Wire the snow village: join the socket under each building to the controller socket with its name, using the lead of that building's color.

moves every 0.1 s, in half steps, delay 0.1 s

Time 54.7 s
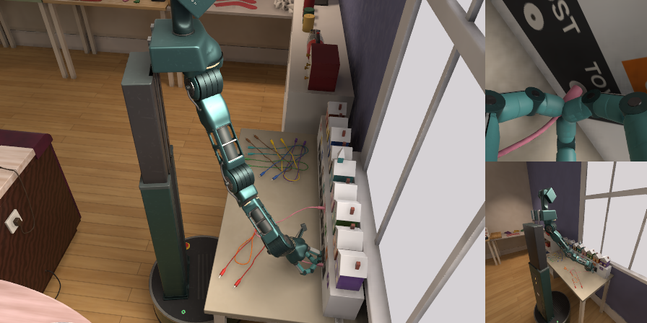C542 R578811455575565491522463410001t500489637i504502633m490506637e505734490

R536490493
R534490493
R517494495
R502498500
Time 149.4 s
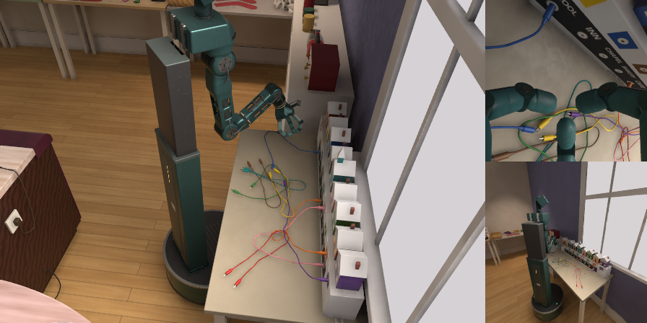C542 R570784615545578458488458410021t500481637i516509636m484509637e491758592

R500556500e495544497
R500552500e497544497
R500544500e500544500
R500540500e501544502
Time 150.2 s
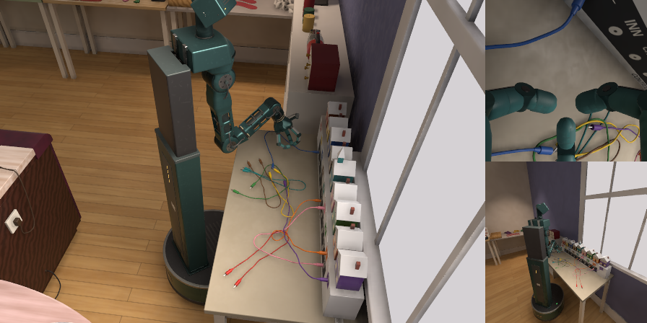C542 R570804615545578458488458410021t500481637i516509636m484509637e490776592

R500520500e505532503
hold
hold
hold
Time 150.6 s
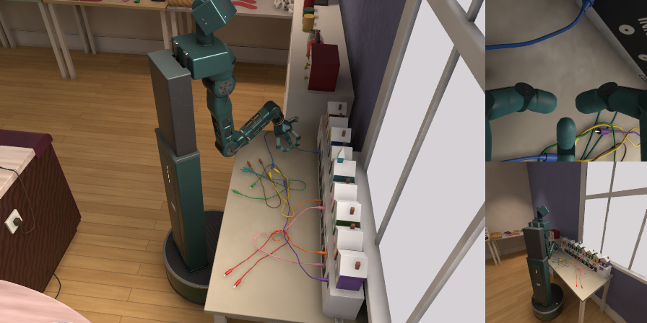C542 R570807615545578458488458410021t500481637i516509636m484509637e491782592

hold
R496500501500504500500
R480496502504522499500
R457492503508542498500
R428492504511560496500
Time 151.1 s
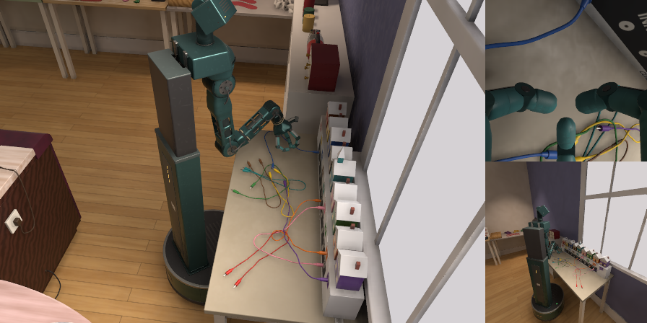C542 R568807615543579456483459410021t500481637i516509636m484509637e491782592

R409492504513566494500
R411500499510564493500
R426510492508558493500
R452522486507546496500
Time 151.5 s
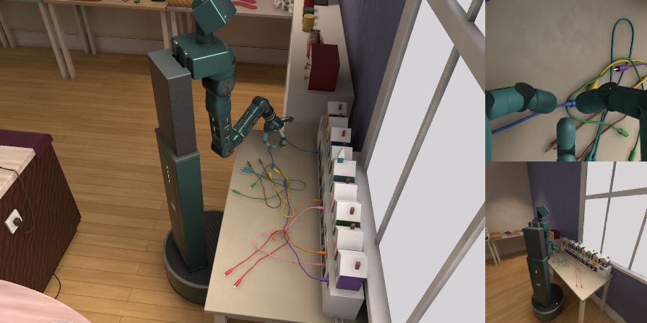C542 R552805615525581447445467423021t500481637i516509636m484509637e486783590

R471528482505536496500
R487522485504520499500
hold
R500500500500500500500
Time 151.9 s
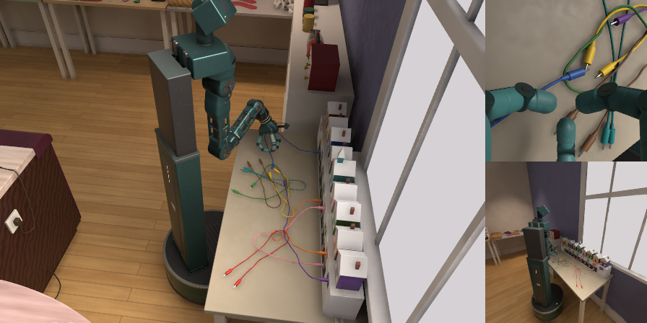C542 R544810612514583446426472439021t500481637i516509636m484509637e483783587

R501500502
hold
R502502499500502500500
R507510487500508500500
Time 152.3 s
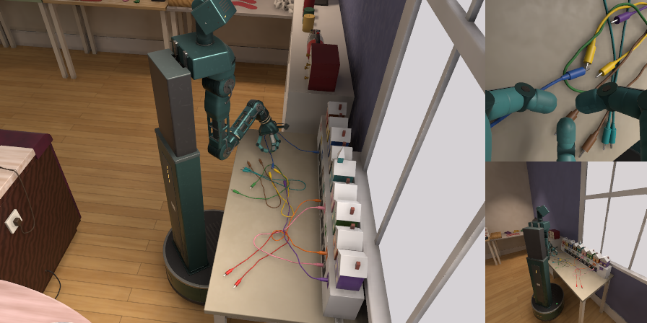C542 R544810612513583446426472439021t500481637i516509636m484509637e483783587

R513520475500514500500
R517530467500518500500
R517538467500518500500
R514540477500512500500
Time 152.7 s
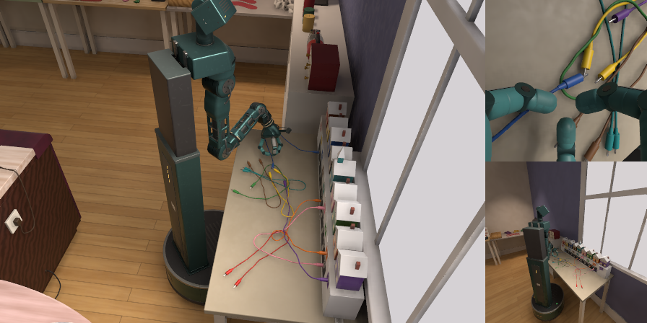C542 R546814608509583445421472446021t500481637i516509636m484509637e483783587

R507536487
R502526493
R500516494
R499508490
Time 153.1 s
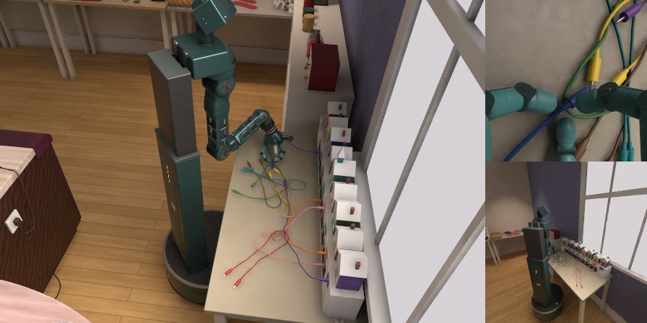C542 R548821605505583444418472450021t500481637i516509636m484509637e482783586

R498504488
R498502488
R499500490
hold
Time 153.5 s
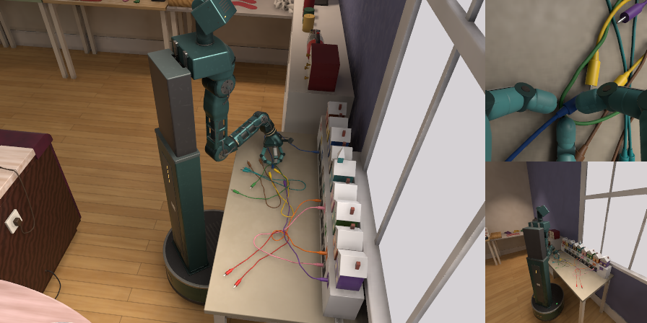C542 R548822603506583444418472450021t500481637i516509636m484509637e480782584

R501500497
hold
hold
Rm500500499
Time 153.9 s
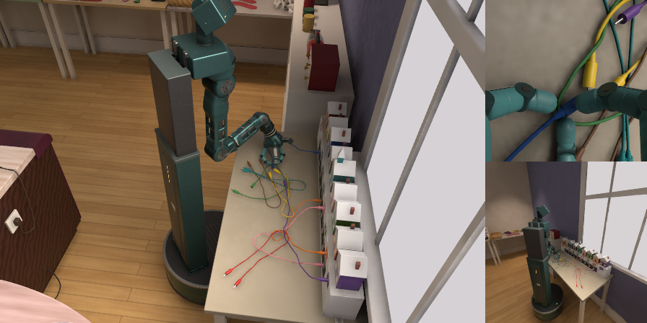C542 R548822602506583444418472450021t500481637i516509636m484509637e480782584

Rt500503500i498499500m503498500
R497502499500498500500t500505500i496498500m505497500
R495504497t500505500
R495504497500498500500t500505500i496498500m505497500
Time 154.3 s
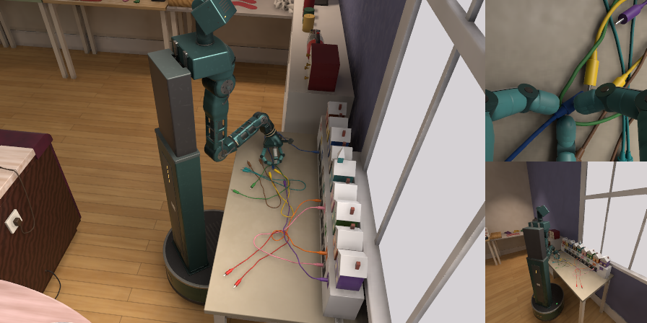C542 R547822602506583444419472449014t500485637i514508636m487507637e479782584

R497506499t500504500i496497500m504498500
Rt500505500i499500500m504498500
Rt500501499i499499499m501499499
R501504497t500503497i495497497m505497496
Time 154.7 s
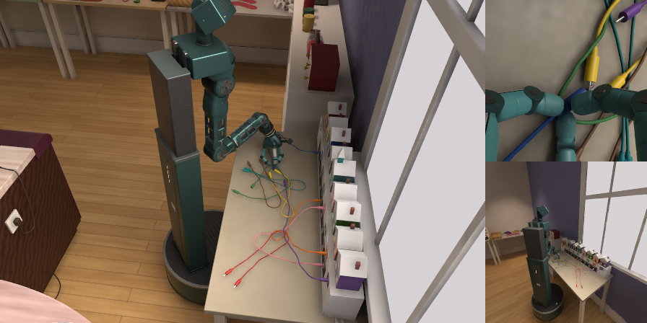C542 R547822602507583445419472449008t500489637i513507637m490506637e479782583

R501502497t500503497i494496497m506497496
R501496497
R499488498t500504498
R500476500t500504497i496498499m506496496
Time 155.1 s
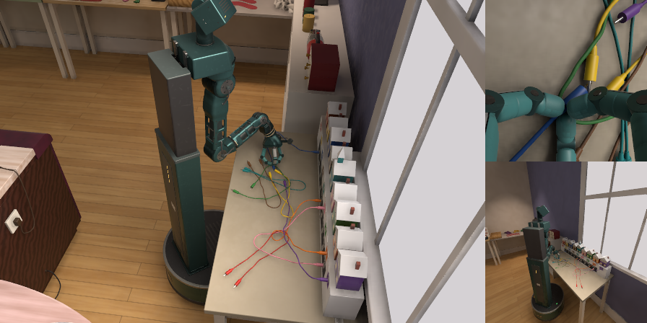C542 R547822601506583444419472449004t500489637i508505634m491505637e479782583

R500468500t500505497i497498499m507496495
R500476500
R500490500
hold
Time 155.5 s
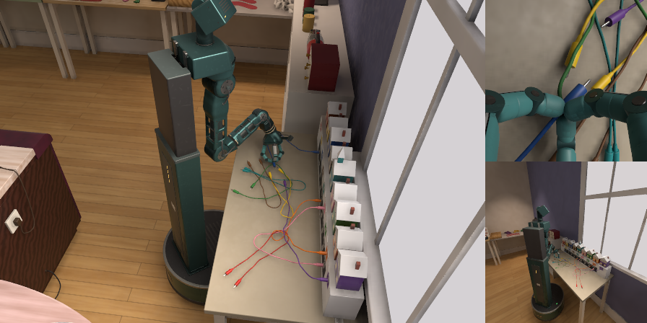C542 R547817601506583445419472449002t500489637i506503633m491505637e479782584

hold
hold
hold
hold
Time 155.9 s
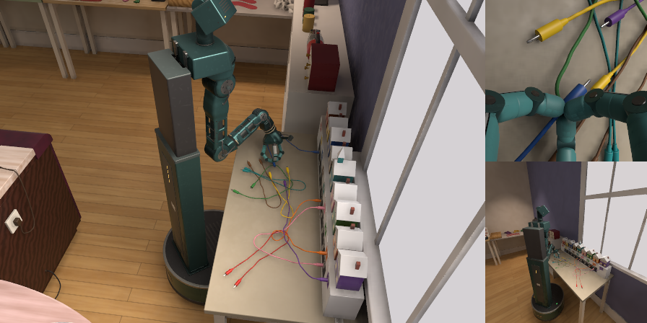C542 R547817601506583444419472449002t500489637i506503633m491505637e480782584

R506470498497482499500t500506496i497498498m508495494
R513440494496462499500t500507495i496497497m510494493
R523428486495444497500m510494492
R534434481493436498500t500508495
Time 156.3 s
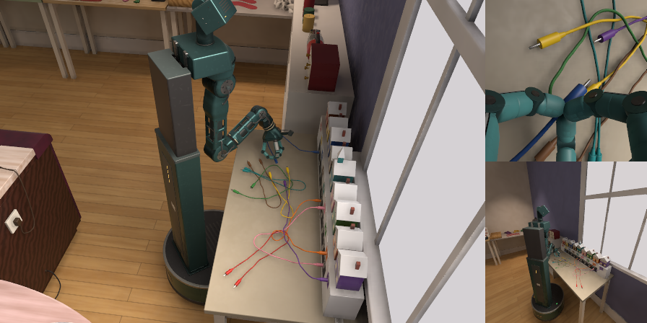C542 R549809601516582445429471436001t500490637i506503633m491505637e479782584

R543444478493432498500i495497497
R552454477492432496500
R558464477494434495500t500509494i494497496m512493491
R564470476496436495500t500508495i495497497m511494492
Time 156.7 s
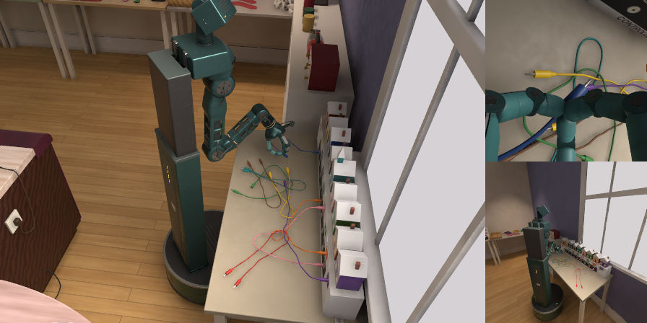C542 R559799596542579456465469412001t500490637i505503633m491505637e476782584

R574474475496434493500t500508494i495497496
R583478476496434493500t500510493i493496495m513493490
R584484480496442495500i492495493m514492488
R579490483499454496500t500511492m515491488
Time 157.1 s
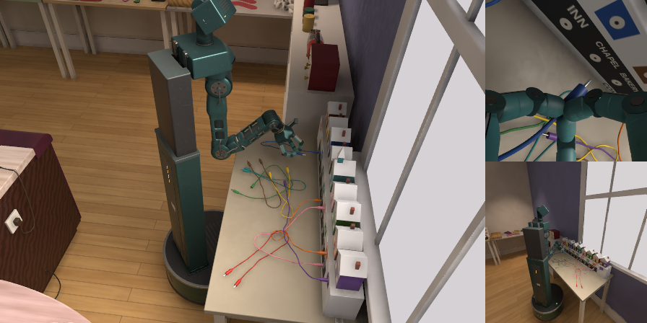C542 R576793592562576480510467406001t500490637i505503634m491505637e489782587

R565494488499466496500t500510493i493496495m513492490
R550496493499478496500t500508494i495497496m511494491
R527498498499488498500
hold
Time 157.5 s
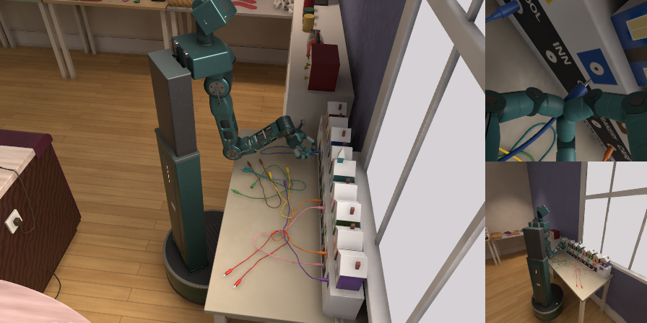C542 R587792590566574491526466409001t500490637i505503634m491505638e499781586

R500500500
hold
hold
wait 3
R509498501501502508500
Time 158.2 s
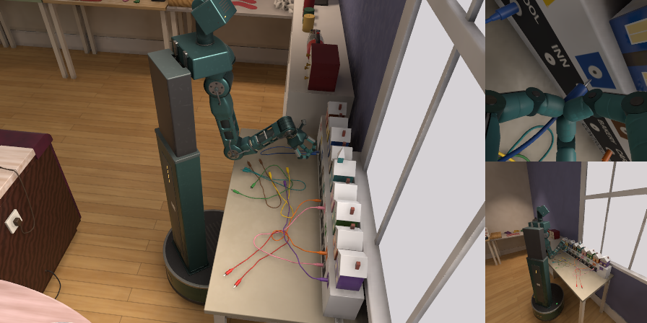C542 R587792590566574491526466409001t500490637i505503634m491505638e500781586

R517498501502504514500
R519500500
R514504498
R508502498
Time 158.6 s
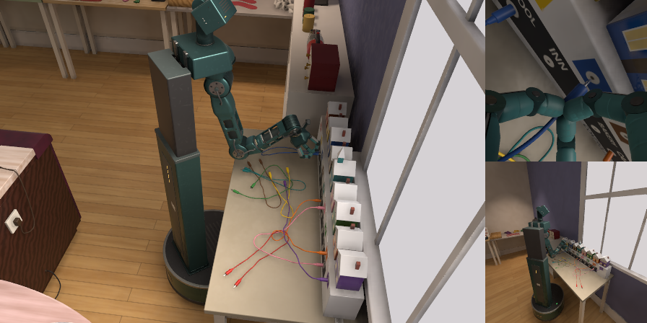C542 R590793590561578491526469409001t500490637i505503634m491505638e505780585

R505502496
R506502498
R508500498
R510498499
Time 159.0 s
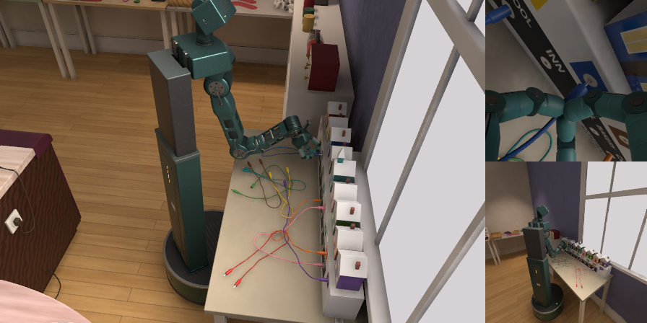C542 R591793590562578491526469409001t500490637i505503634m491505638e506780585

R508498499
R506498500t500509493i494496495m513493490
R506498500500500500500t500510493i492496494m514492489
Rt500511492i491495493m515491488
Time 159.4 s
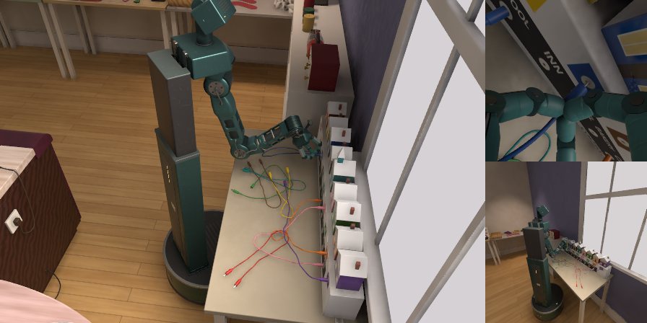C542 R592793590561578491526469409001t500490637i505503634m491505638e507779585

hold
hold
hold
R504500499499500492500t500513490i489494491m517490485
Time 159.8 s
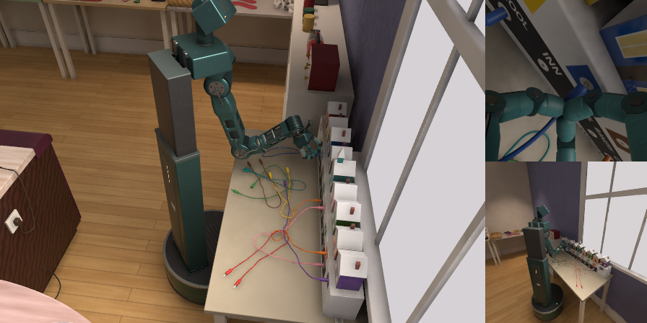C542 R593793590561578491526469409001t500490637i505503634m491505638e508779585

R506500500497498484500t500515488i487492488m520489482
R508500499496498480500t500514489i488493489m519489483
R510498499498498480500t500516488i487492488m520488481
R514498498498498480500
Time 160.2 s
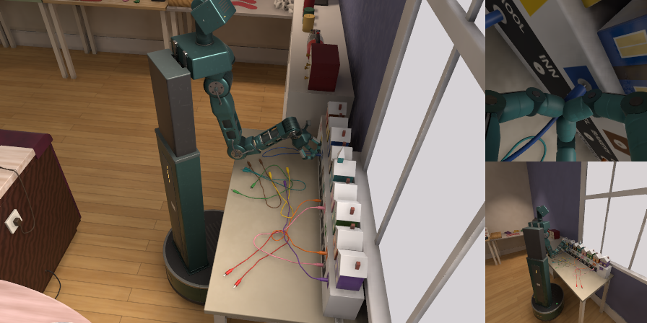C542 R593793590568572490524465409001t500490637i505503634m491505638e504780585

R515498495498498480500
R522496495
R524494497
R528492495499500496500
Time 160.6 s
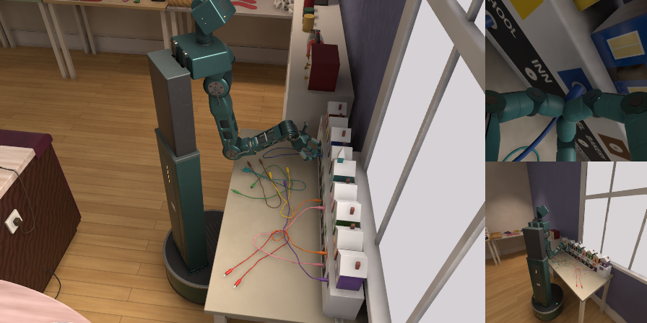C542 R594793589575566491522463410001t500490637i505503633m491505638e499781586

R534490494
R534492494
hold
R518494496
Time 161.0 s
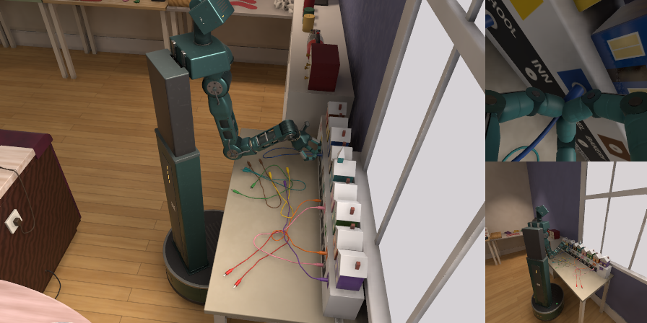C542 R595793589574566491522462410001t500490637i504503633m491505638e500781585

R504496501
R502498499
R502498499
hold
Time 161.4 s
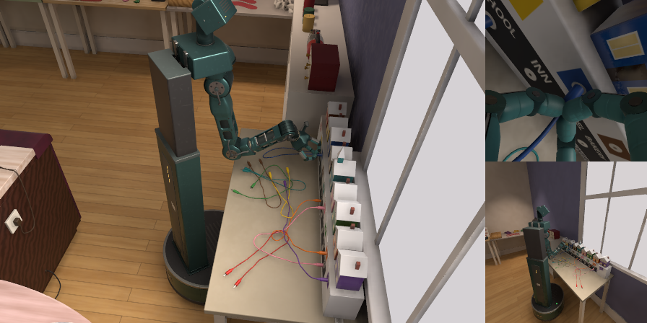C542 R594793589575565491522462410001t500490637i504503633m491505638e498781586

hold
Rt500514489i489494490m519489483
R502498499t500505494i498499496m509495491
R500498500t500495498i508505501m497502497
R498496501t500491499i512507503m493504499
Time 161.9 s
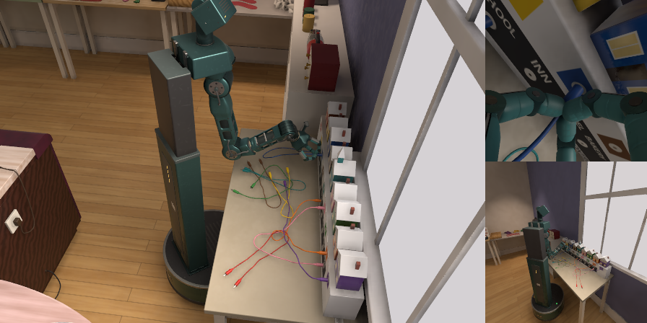C542 R594793589576565490521462410001t500490637i505503634m491505638e498781586

R496492501t500491500m492505499
R492488502
R488478502t500499500m498501500
R480470502
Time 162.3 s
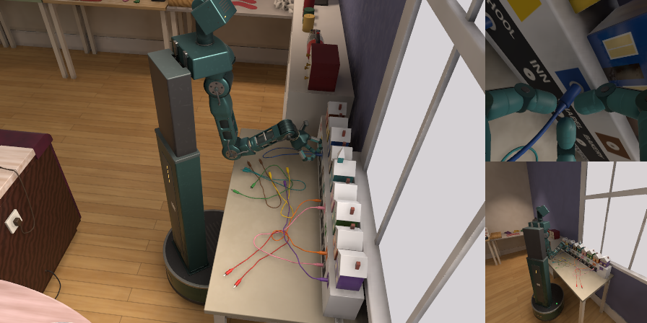C542 R594791589576564490521462410021t500481636i516509636m484509636e498781586

R463470503
R449476506
R444480507
R447480506
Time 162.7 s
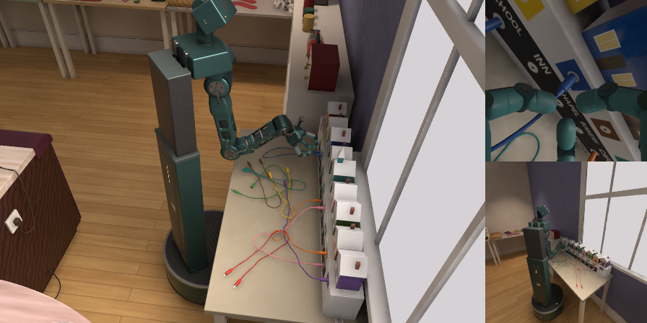C542 R587786590576564491521462410021t500481636i516509637m484509636e495782586

R456484506
R466490505
R480496504
hold
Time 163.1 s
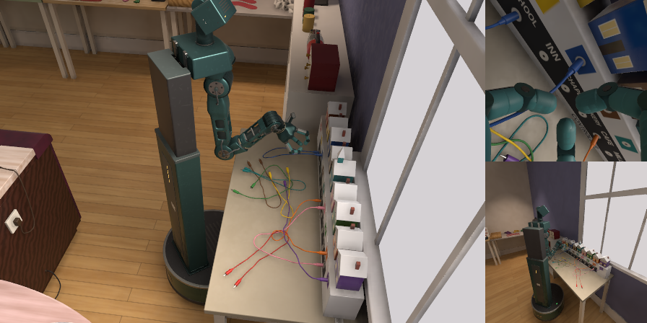C542 R578782591576564490521462410021t500481636i516509637m484509636e489782587

R500500500
hold
B499500499
B491500494
B476500484
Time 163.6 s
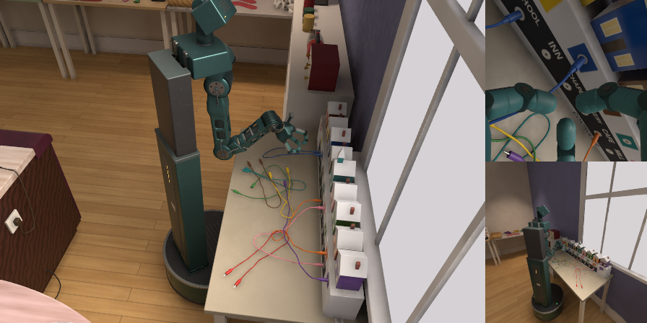C542 R577782592576564490521462410021t500481636i516509637m484509636e488782587

B460501473
R491494492 B449502465
B444502463
B447502466
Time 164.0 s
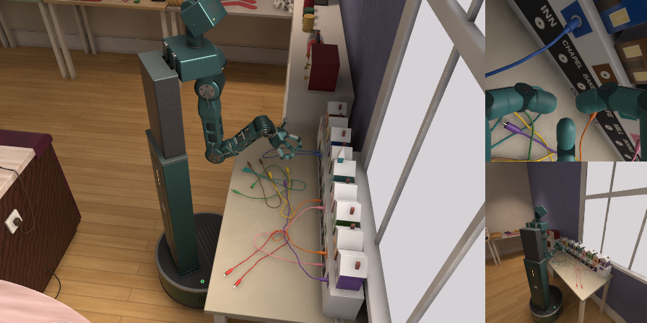C542 R565782578575565485515462409021t500481636i516509637m484509636e476782579

B456501472
B471501480
R507504505
hold
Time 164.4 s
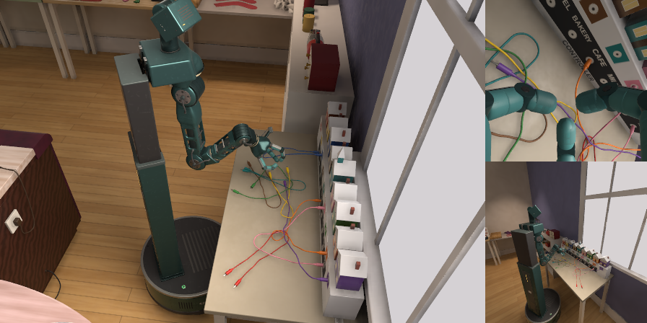C542 R547782561574564479507462408021t500481636i516509637m484509636e460782570

hold
hold
hold
hold
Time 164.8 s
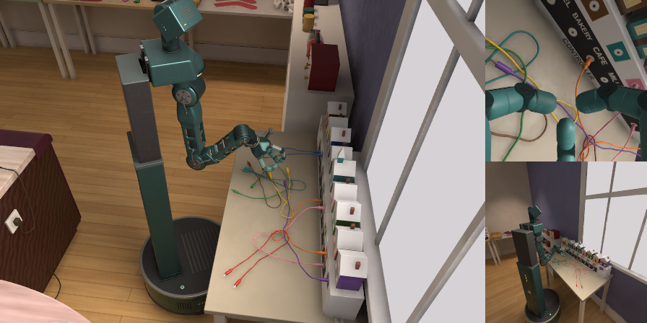C542 R549783561573565479508462408021t500481636i516509637m484509636e459782570

hold
hold
R504502503504500503500
R511510508516506514500
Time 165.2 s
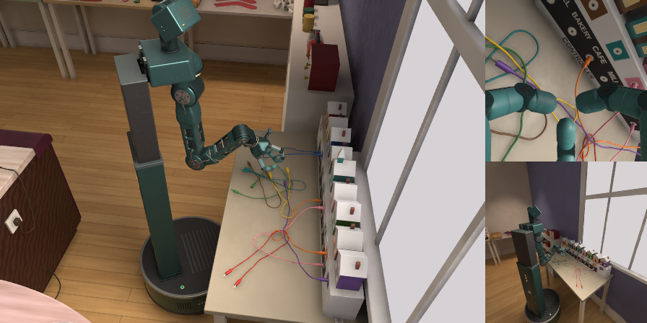C542 R548782561574564479507462408021t500481636i516509637m484509636e459782570

R522520514532510529500
R537536524546510540500
R547548532553506548500
R549556540557500552500
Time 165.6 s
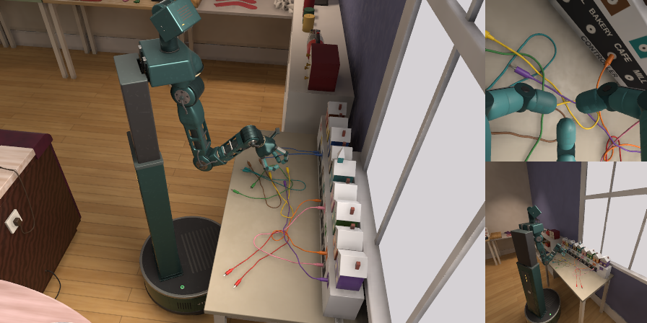C542 R551787564561579490507482402021t500481636i516510637m484509636e470781567

R546558544557496552500
R541558542555494549500
R536556542552492546500
R528552538546492540500
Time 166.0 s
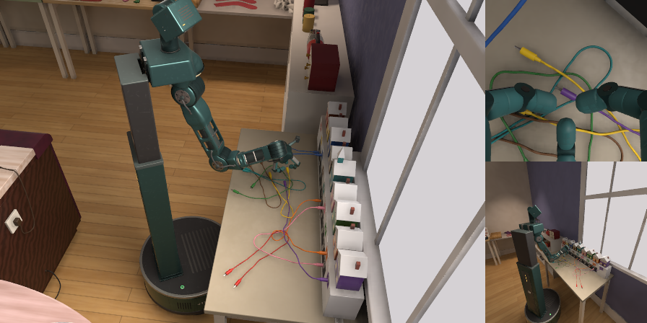C542 R561800575524592529507528404021t500481636i516510637m484509636e491774560

R520546532538492532500
R511540526529494526500
R503532521521496521500
R500520513512498512500
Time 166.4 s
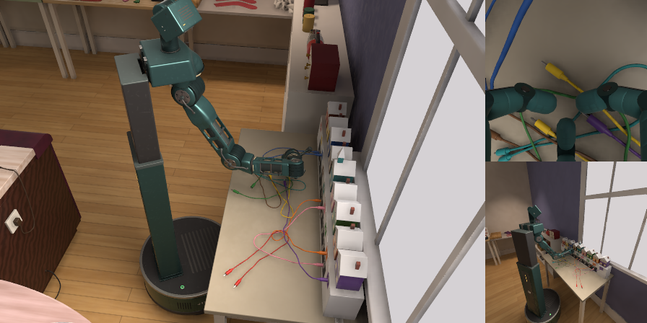C542 R564808581504586551503551414021t500481636i516510637m484509636e500769557

hold
hold
hold
R501510515500498500500
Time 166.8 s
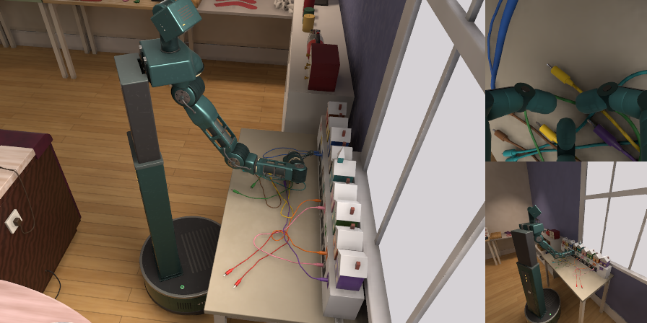C542 R564810583499583556501556417021t500481636i516510637m484509636e502767556

R504520531500496500500
R507532541500494500500
R506538539500494500500
R505540529500496500500
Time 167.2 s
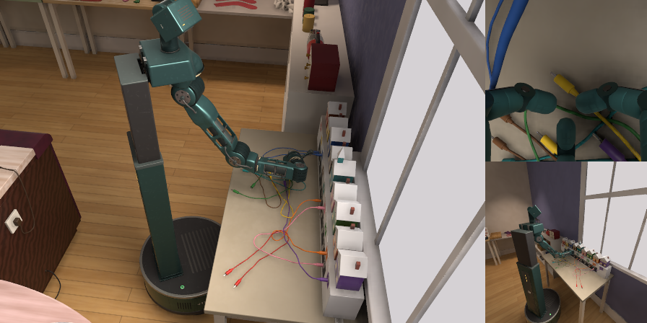C542 R565814588497583556503556417021t500481636i516510637m484509636e504766558

R502536517
R501526506
R500516500
R500508500
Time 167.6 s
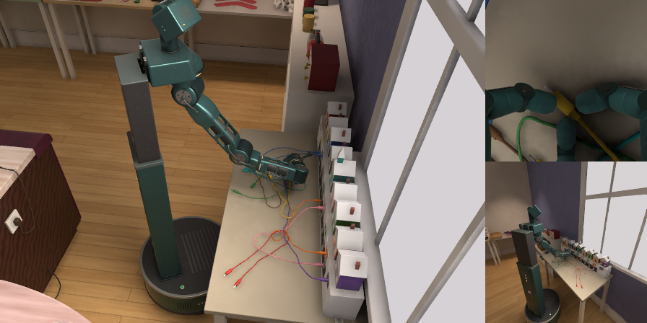C542 R565821593496583556505556417021t500481636i516510637m484509636e507764560

R500504500
hold
Rm500500501
hold
